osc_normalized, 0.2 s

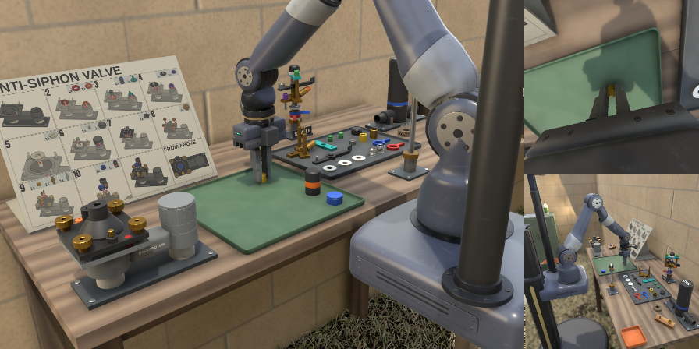R 485 95 24, -1 -1 -100, 1 -100 1, 15. Base. Camera -346 723 443, 74 -56 -37, -62 -79 -4

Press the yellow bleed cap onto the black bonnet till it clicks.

[-0.030, 0.061, 0.162, -0.001, 0.003, 0.000, 0.85, 0.000, 0.000, 0.000]
